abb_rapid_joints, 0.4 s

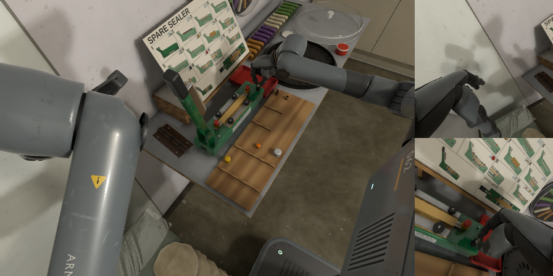R joints -6 48 1 102 33 -61 25, 522 -494 953, -2 -1 -100, 96 -26 -2, 0, tips 17 34 123, 24 55 125, 6 44 67, -13 41 60. L joints 65 63 -35 118 64 -97 58, 583 167 1312, 0 0 -100, -100 0 0, 96, tips 17 13 122, 29 -106 123, 6 -107 125, -18 -107 121. Torso joints 783. Base. Camera 265 214 1660, 34 -44 -83, -85 -53 -7
T_ROB_R: MoveAbsJ [-5.6,47.9,1.3,102.2,32.8,-60.9,24.9], vmax, fine, tool0;
T_ROB_R: g_MoveTo 0.0;
T_ROB_R: Set_thumb [16.7,34.4,123.4];
T_ROB_R: Set_index [24.2,55.3,124.7];
T_ROB_R: Set_middle [5.6,44.0,67.4];
T_ROB_R: Set_ring [-13.4,41.5,60.4];
T_ROB_L: MoveAbsJ [65.1,63.1,-34.9,117.7,64.4,-96.8,58.5], vmax, fine, tool0;
T_ROB_L: g_MoveTo 96.0;
T_ROB_L: Set_thumb [16.9,12.7,122.0];
T_ROB_L: Set_index [29.1,-106.0,123.5];
T_ROB_L: Set_middle [5.6,-106.9,124.6];
T_ROB_L: Set_ring [-18.0,-107.0,121.0];
Set_torso [782.8];
Set_base [0.0,0.0,0.0];

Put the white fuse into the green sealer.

T_ROB_R: MoveAbsJ [-5.6,47.8,1.2,101.9,32.7,-60.7,24.9], vmax, fine, tool0;
T_ROB_R: g_MoveTo 1.0;
T_ROB_R: Set_thumb [16.8,32.4,123.4];
T_ROB_R: Set_index [24.2,56.4,124.8];
T_ROB_R: Set_middle [5.6,44.0,67.8];
T_ROB_R: Set_ring [-13.2,41.0,60.6];
Set_base [0.0,-0.2,0.0];
